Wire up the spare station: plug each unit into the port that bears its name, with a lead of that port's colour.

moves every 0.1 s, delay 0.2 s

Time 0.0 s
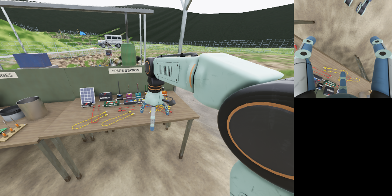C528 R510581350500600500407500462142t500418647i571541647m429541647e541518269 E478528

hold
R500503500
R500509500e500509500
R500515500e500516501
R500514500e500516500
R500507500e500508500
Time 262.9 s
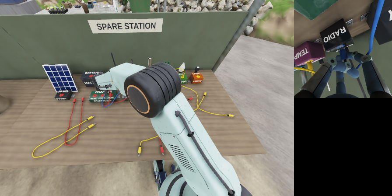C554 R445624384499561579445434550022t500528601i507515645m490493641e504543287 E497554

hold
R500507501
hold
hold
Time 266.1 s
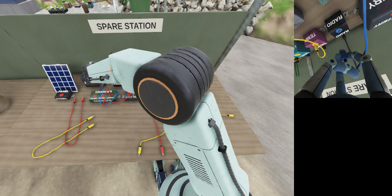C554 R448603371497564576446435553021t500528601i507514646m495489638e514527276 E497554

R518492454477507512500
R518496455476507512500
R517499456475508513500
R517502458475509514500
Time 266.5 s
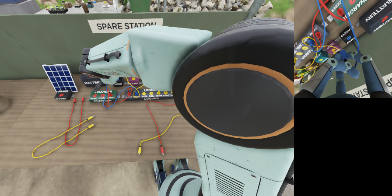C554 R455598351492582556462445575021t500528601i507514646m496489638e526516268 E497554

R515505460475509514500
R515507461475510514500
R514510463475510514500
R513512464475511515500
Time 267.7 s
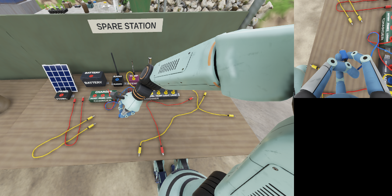C554 R470612301440577479522541589021t500528601i507514646m496489637e546509259 E497554

R489539480487511505500
R485541483495504502500
R485537488498501500500
R489526493
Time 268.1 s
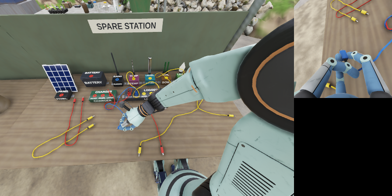C554 R468626291426563475535566566021t500528601i507514646m496489637e541513269 E497554

R495514497
hold
hold
hold
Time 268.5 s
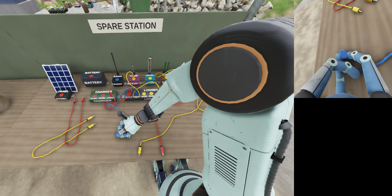C554 R463638287426563475535568565021t500528601i507514646m496489637e534520277 E497554

hold
hold
Rt500500501i510506499m485508506
Rm486507505
Rt500500501i510505498m487507503
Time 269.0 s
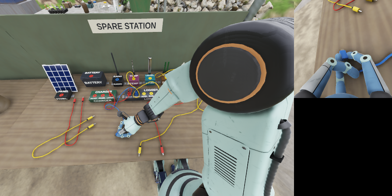C554 R463638287426563475535567565021t500528601i507514646m496490638e534519277 E497554

Ri511505500m487509503
Rt500500499i506498501m490512504
Ri503495502m495512504
Ri500494502m501509503
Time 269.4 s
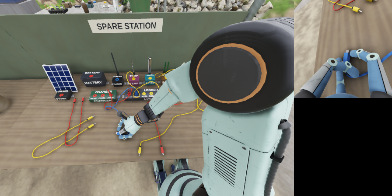C554 R463638287426563475535567565036t500528602i519520644m479500643e534519277 E497554

Rt500500501i499496501m503511503
Rm504515503
Rm503518502
Rm501518501
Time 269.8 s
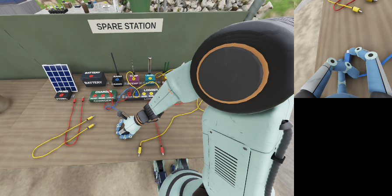C554 R463638287426563475535568565035t500528602i521514646m479508646e534519277 E497554

Rm496516501
Rm492513500
Rm487510501
R500500501m483507501
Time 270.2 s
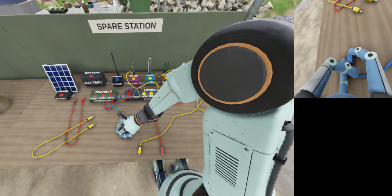C554 R463638287426563475536568564034t500528602i520514646m483513646e534519277 E497554

R500497500m479504502
R502490501498501500500m479501502
R505482503494502498500m486497503
R508482506489503494500m504496501
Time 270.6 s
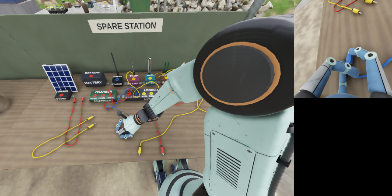C554 R463636287427563475536568564042t500528602i520514646m470515647e534518276 E497554

R510490508484504489500i501499500m514498499
R510497509483505486500m516499498
R509502508484505485500m511500498
R506504505489503489500m506500499
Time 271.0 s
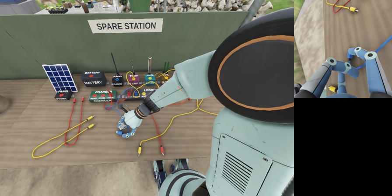C554 R467630290432566467548573549041t500528602i521513646m470512648e538516273 E497554

R502505502
hold
R500502500
hold
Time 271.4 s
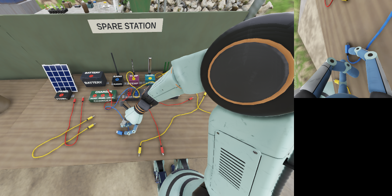C554 R469632291440569461558572538036t500528602i521513646m478512646e537518275 E497554

hold
hold
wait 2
R500500501
R500500503 B498500500
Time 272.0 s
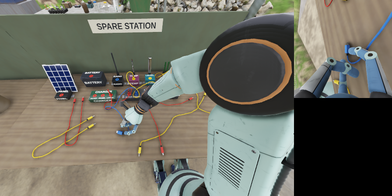C554 R469632291440569461558572538036t500528602i521513646m478512646e537518275 E497554

R500500505 B495500500
R500500507 B492501500
R500499509 B490501500
R500500511 B489501500
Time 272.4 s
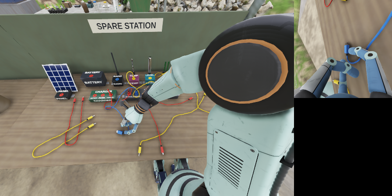C554 R469632292440569461558572538036t500528602i521513646m478512646e536518276 E497554

R501500512 B488501500
R501500514 B486501500
R500500515 B485501500
R500500515 B484501500
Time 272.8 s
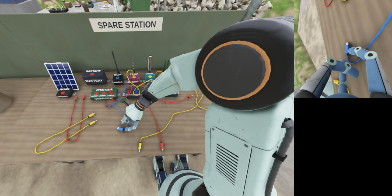C554 R469632297440569461558572538036t500528602i521513646m478512646e536519278 E497554

R501500515 B484501500
R501500515 B485501500
R500500514 B486501500
R500501514 B487500500
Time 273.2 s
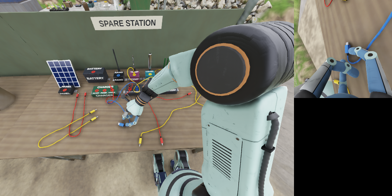C554 R469632304440569461558572538036t500528602i521513646m478512646e536522281 E497554

R501500512 B488500500
R501499509 B490501500
R500500507 B492501500
R499501506 B495501500
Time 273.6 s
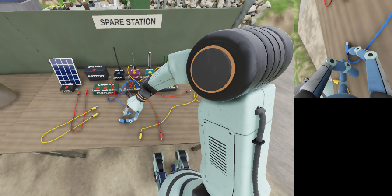C554 R469632310440569461558572538036t500528602i521513646m478512646e535524284 E497554

R500500504 B497500500
hold
hold
hold
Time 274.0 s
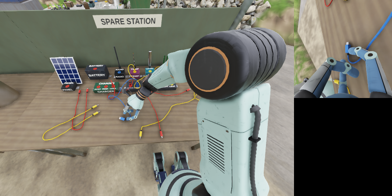C554 R469632312439569461558572538036t500528602i521513646m478512646e535525285 E497554

hold
hold
R499499498499513503500t500482526i499499500m502499500
R497499496498526506500t500452543
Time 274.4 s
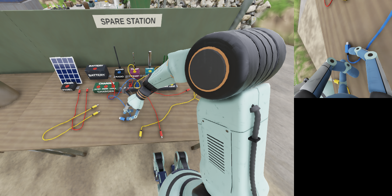C554 R469632312439569461558572538036t500528602i521513646m478512646e535525285 E497554

R498499495498530505500
R498500496499531503500t500467518
R498500497500531500500t500487505
R498500497500529498500
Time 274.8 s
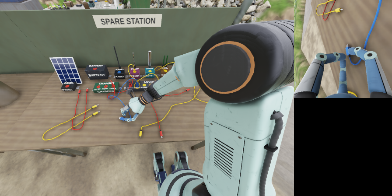C554 R468632312427565480562576518021t500491641i520512646m480511646e538520280 E497554

R497500497499526496500t500498501
R497500497499522495500
R498501497499513497500
R498501498500505499500
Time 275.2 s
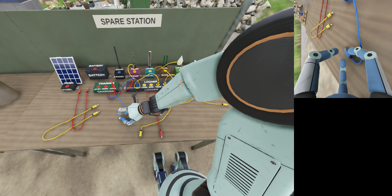C554 R467632311427567512566574489030t500478646i520512646m480511646e540514270 E497554

R498501500
hold
hold
R500500500
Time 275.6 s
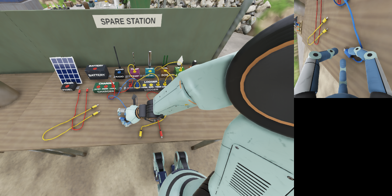C554 R467633310431569520567572481030t500477647i520512646m480511646e539513267 E497554

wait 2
R499506498
R499512497500501500500
R498513499
R497512501
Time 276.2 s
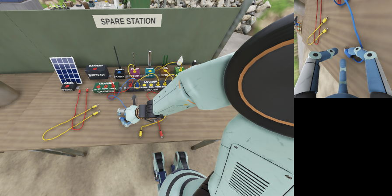C554 R466634310431569520567572481030t500477647i520512646m480511646e539513268 E497554

R497511501
R497511501
R498508501
R500506500
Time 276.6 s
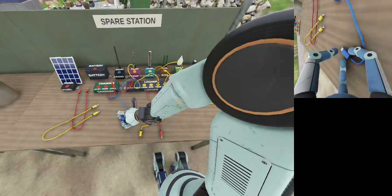C554 R465639309431569520567572481030t500477647i520512646m480511646e535516272 E497554

Rm499503501
Ri500504502m499505502
Ri500505502m499506502
Ri500506502m499507502
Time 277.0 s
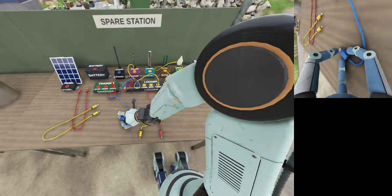C554 R465641310431569521566572481027t500477647i519508646m481507646e534518274 E497554

Rt500510500
Rt500517499
R499504500i501506502m499507502
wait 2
Rt500504499
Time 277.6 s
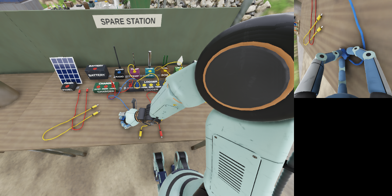C554 R465641310431569521566572481018t500491646i519508646m481508646e534517274 E497554

Rt500505498
hold
hold
hold
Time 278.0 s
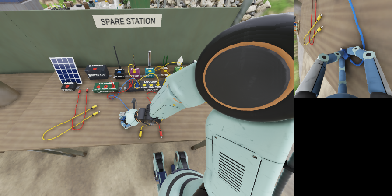C554 R465641310431569521566572481016t500494646i519508646m481508646e534517274 E497554

Rt500497500i484494496m516494496
Rt500496500i484493495m516494495
Rt500496501i487495496m513495496
Ri488500496m509500497
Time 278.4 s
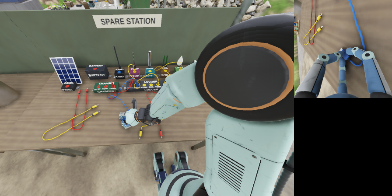C554 R465641310431569521566572481009t500493646i515506646m486506645e534517274 E497554

Rt500502500m509501498
Rt500505499
Rt500507499i489501497
hold
Rt500502499
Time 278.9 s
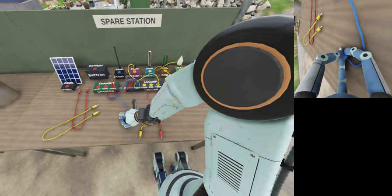C554 R465641310431569521566572481009t500492646i515505646m487504646e534518274 E497554

Rt500502497
Rt500503496
Rt500504496
Rt500492498
Rt500483500
Rt500472507
Rt500467506
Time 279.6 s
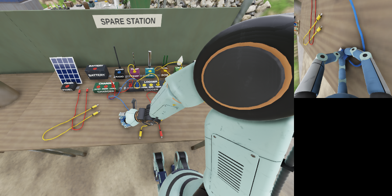C554 R465641310431569521566572481009t500492644i515505647m487504646e534518274 E497554

Rt500467503
Rt500468499
Rt500477499
Rt500485499
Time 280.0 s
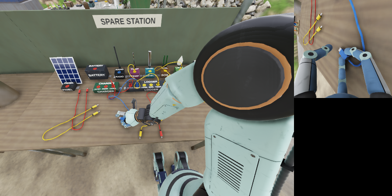C554 R465641310431569521566572481034t500455650i515504646m487504646e534518274 E497554

Rt500489499
hold
hold
hold
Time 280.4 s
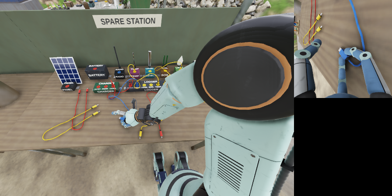C554 R465641310431569521566572481051t500430649i515504646m487504646e534518274 E497554

Rt500496499i489498497m511497496
Ri480493488m520492487
hold
Rm520495488
Ri481498490m519499490
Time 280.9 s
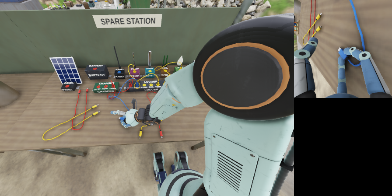C554 R465642310431569520567572481054t500423647i514501646m487501645e534518274 E497554

Ri481499491
hold
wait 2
R500484501
R499466502
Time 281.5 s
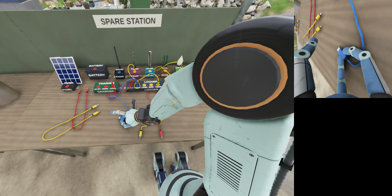C554 R465642310431569520566572481054t500422647i514500645m487500644e534518275 E497554

R498455505503497501500
R497451511507494502500
R495451518513490502500
R493453523517487501500
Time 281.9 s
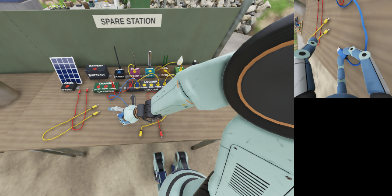C554 R465630311430568521566573483054t500422647i514500645m487500644e540512266 E497554

R492458527519484499500
R492462531520482498500
R491467534520481495500
R491472536520481493500
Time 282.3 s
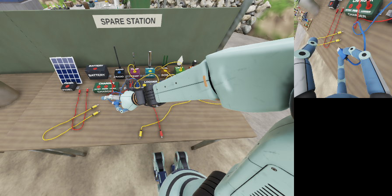C554 R462609321425563522566574512054t500422647i514500645m487500644e546508258 E497554

R491477537520482491500
R491480537521483489500
R491482538521483488500
R491485538520483487500
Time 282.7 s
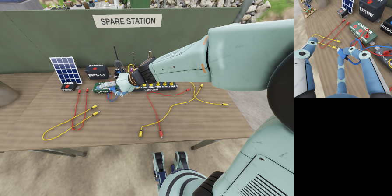C554 R458597336426564520563558551054t500422647i514500645m487500644e544510262 E497554

R491488538520484485500
R491490538520485483500
R492493538520487482500
R492495538520488481500
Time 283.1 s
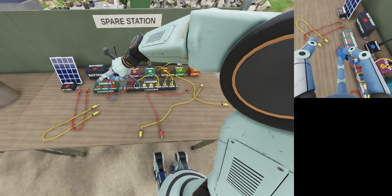C554 R454590353434572522554525580054t500422647i514500645m487500644e539515271 E497554

R491497537520489480500
R491500538520490479500
R492503537520491479500
R492506536519492478500
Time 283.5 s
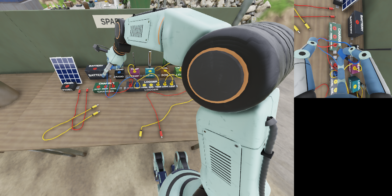C554 R450588370451581533538486591054t500422647i514500645m487500644e530522279 E497554

R492510535519494477500
R492515535519495476500
R493521533518496476500
R494529530517496477500
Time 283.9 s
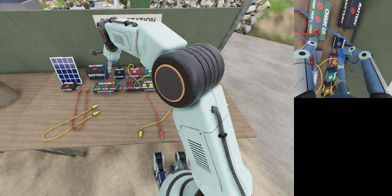C554 R447590387473582551516452586054t500422647i514500645m487500644e518533287 E497554

R495539524511498485500
R496547519505499493500
R499544512
R500533505
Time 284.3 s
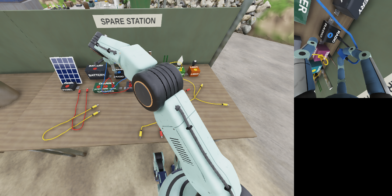C554 R445602400493574567493432573054t500422647i514500645m487500644e507548293 E497554

R500519500
R500509499
R500503500
R500501500
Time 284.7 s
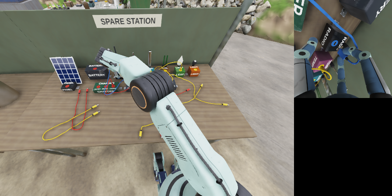C554 R445616403494573568492432572054t500422647i514500645m487500644e505555296 E497554

hold
hold
R500505501503502501500
R499510501505504502500
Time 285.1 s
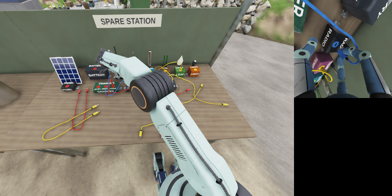C554 R445617403494573568492432572054t500422647i514500645m487500644e505555296 E497554

R499509501
R499506501
hold
R500501500
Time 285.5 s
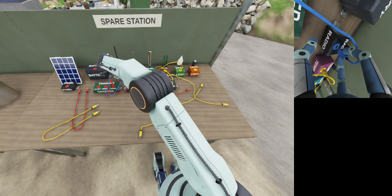C554 R445620404495570571495429570054t500422647i514500645m487500644e504555296 E497554

hold
hold
hold
R499500499501500500500
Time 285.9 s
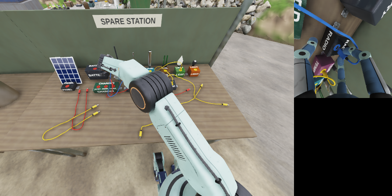C554 R445621404495570571495428570054t500422647i514500645m487500644e504556296 E497554

R499501498
R500502499
R502503502
R502504504
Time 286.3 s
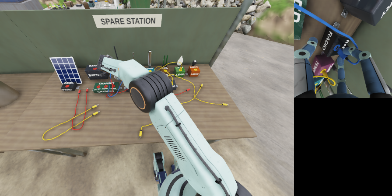C554 R444621403495569572495428569054t500422647i514500645m487500644e504556296 E497554

R502505504
R501505502
R500506500
R500507499
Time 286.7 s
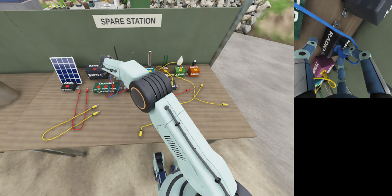C554 R445622405495569572495428569054t500422647i514500645m487500644e504557297 E497554

R500508499
R500508500
hold
hold
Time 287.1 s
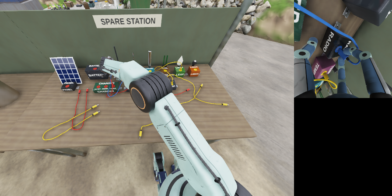C554 R445624404495569572495427569054t500422647i515502645m488502644e504557297 E497554

R501507501499497500500
R501508501500495500500
R500509501500502500500
R499509501499508500500
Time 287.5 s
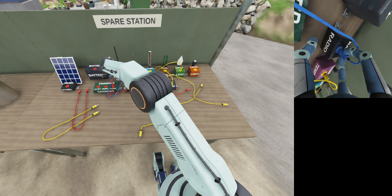C554 R445624404493569572494427569054t500422647i515503645m488503644e504556297 E497554

R499509501499504499500
R501510501499498499500
hold
R501509501
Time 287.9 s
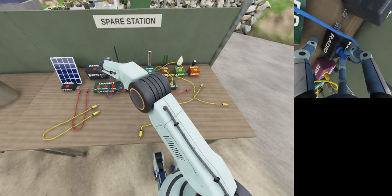C554 R445624404496568573497427568055t500422647i515503646m488505644e503558297 E497554

hold
hold
R501508500
hold
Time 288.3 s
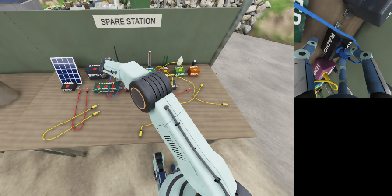C554 R445624404494568573495427568055t500422647i515504646m489505644e504557297 E497554

R502509499
hold
R502509500
R501510501
